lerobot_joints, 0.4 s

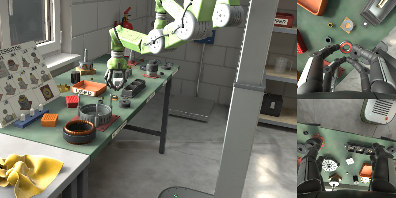R joints 35 -26 83 55 121 146 -17, 399 -417 243, 0 0 -100, -23 97 0, 126, tips 18 -74 147, 18 74 147, -18 74 147, -18 -74 147. L joints -32 9 39 42 35 -110 100, 490 -58 89, 0 1 -100, -84 -54 0, 30, tips 19 22 147, 18 -24 147, -18 -6 146, -18 6 146. Torso joints 780. Base. Camera -112 1328 614, 28 -89 -36, -94 -32 8
{"right_j1.pos": 34.6, "right_j2.pos": -25.5, "right_j3.pos": 82.7, "right_j4.pos": 55.0, "right_j5.pos": 121.3, "right_j6.pos": 146.4, "right_j7.pos": -16.5, "right_grip.pos": 100, "right_thumb_x.pos": 18.4, "right_thumb_y.pos": -73.8, "right_thumb_z.pos": 146.7, "right_index_x.pos": 18.4, "right_index_y.pos": 73.7, "right_index_z.pos": 146.7, "right_middle_x.pos": -18.4, "right_middle_y.pos": 73.7, "right_middle_z.pos": 146.7, "right_ring_x.pos": -18.4, "right_ring_y.pos": -73.7, "right_ring_z.pos": 146.7, "left_j1.pos": -32.1, "left_j2.pos": 9.2, "left_j3.pos": 39.1, "left_j4.pos": 42.1, "left_j5.pos": 35.4, "left_j6.pos": -110.3, "left_j7.pos": 100.2, "left_grip.pos": 24, "left_thumb_x.pos": 18.5, "left_thumb_y.pos": 22.1, "left_thumb_z.pos": 146.7, "left_index_x.pos": 18.4, "left_index_y.pos": -23.8, "left_index_z.pos": 146.8, "left_middle_x.pos": -18.4, "left_middle_y.pos": -5.8, "left_middle_z.pos": 145.8, "left_ring_x.pos": -18.4, "left_ring_y.pos": 5.9, "left_ring_z.pos": 145.7, "t1.pos": 779.6, "forward.pos": 0.0, "left.pos": 0.0, "turn_left.pos": 0.0}

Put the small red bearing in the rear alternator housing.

{"right_j1.pos": 34.6, "right_j2.pos": -25.8, "right_j3.pos": 82.9, "right_j4.pos": 55.1, "right_j5.pos": 121.2, "right_j6.pos": 146.4, "right_j7.pos": -16.5, "right_grip.pos": 100, "right_thumb_x.pos": 18.4, "right_thumb_y.pos": -73.8, "right_thumb_z.pos": 146.7, "right_index_x.pos": 18.4, "right_index_y.pos": 73.6, "right_index_z.pos": 146.7, "right_middle_x.pos": -18.4, "right_middle_y.pos": 73.6, "right_middle_z.pos": 146.7, "right_ring_x.pos": -18.4, "right_ring_y.pos": -73.6, "right_ring_z.pos": 146.7, "left_j1.pos": -28.3, "left_j2.pos": 2.0, "left_j3.pos": 45.4, "left_j4.pos": 46.8, "left_j5.pos": 38.3, "left_j6.pos": -115.5, "left_j7.pos": 98.9, "left_grip.pos": 12, "left_thumb_x.pos": 18.5, "left_thumb_y.pos": 14.3, "left_thumb_z.pos": 144.4, "left_index_x.pos": 18.4, "left_index_y.pos": -12.4, "left_index_z.pos": 144.2, "left_middle_x.pos": -18.4, "left_middle_y.pos": 2.9, "left_middle_z.pos": 142.2, "left_ring_x.pos": -18.4, "left_ring_y.pos": -2.7, "left_ring_z.pos": 142.4, "t1.pos": 779.6, "forward.pos": 0.0, "left.pos": 0.1, "turn_left.pos": 0.0}
